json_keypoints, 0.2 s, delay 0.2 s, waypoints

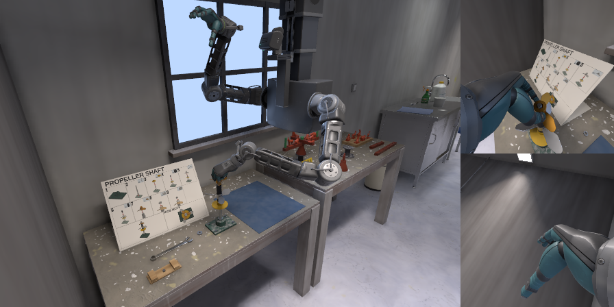R 566 4 936, 70 42 -58, 56 18 81, 96, tips 15 -12 123, 21 106 124, 4 106 125, -13 107 122. L 525 -15 282, -9 -47 -88, -98 21 -1, 13, tips 15 -26 124, 15 -65 125, 7 -44 63, -10 -42 56. Base. Camera 1126 895 851, -55 -74 -37, -79 61 -3
{"right": {"points": [481.5, -46.0, 1004.7, 533.8, -6.6, 888.7, 598.3, 14.3, 982.8], "thumb": [15.0, -12.0, 123.1], "index": [21.1, 105.7, 124.2], "middle": [4.0, 106.3, 125.3], "ring": [-12.5, 106.7, 121.6]}, "left": {"points": [535.3, 41.1, 387.2, 508.2, -11.7, 281.6, 540.9, -18.7, 282.0], "thumb": [15.1, -26.1, 124.2], "index": [15.0, -64.8, 125.3], "middle": [6.9, -44.4, 63.4], "ring": [-9.9, -42.2, 56.4]}, "base": [0.0, 0.0, 0.000]}

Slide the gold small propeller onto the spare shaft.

{"right": {"points": [481.7, -45.8, 1005.0, 533.7, -6.9, 888.6, 598.4, 14.4, 982.5]}, "left": {"points": [531.4, 41.6, 372.7, 514.0, -13.7, 267.2, 533.8, -16.8, 267.4], "thumb": [16.5, -40.9, 120.6], "index": [17.2, -50.6, 120.8], "middle": [6.9, -44.5, 63.4], "ring": [-9.8, -41.5, 56.8]}, "base": [0.5, 0.0, 0.000]}
